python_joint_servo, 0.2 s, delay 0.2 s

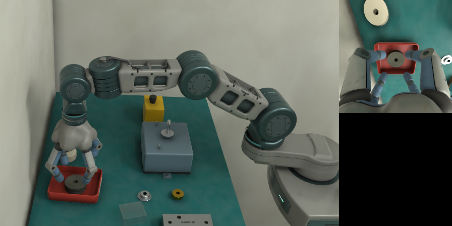R joints 8 -14 54 47 0 79 -122, 742 36 68, 0 0 -100, -63 78 0, 72, tips 0 -46 157, 46 0 158, 0 46 158, -46 0 157. Torso joints 561. Base. Camera 681 956 870, -15 -82 -55, -99 11 11
arm.servo_j([0.139, -0.251, 0.941, 0.819, 0.001, 1.382, -2.134])
arm.gripper.move(0.072)
arm.move_thumb(0.000, -0.046, 0.157)
arm.move_index(0.046, 0.000, 0.158)
arm.move_middle(0.000, 0.046, 0.158)
arm.move_ring(-0.046, 0.000, 0.157)
torso.move(0.561)
base.move(0.000, 0.000, 0.000)

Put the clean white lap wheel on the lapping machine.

arm.servo_j([0.159, -0.169, 0.936, 0.659, 0.041, 1.493, -2.329])
arm.gripper.move(0.073)
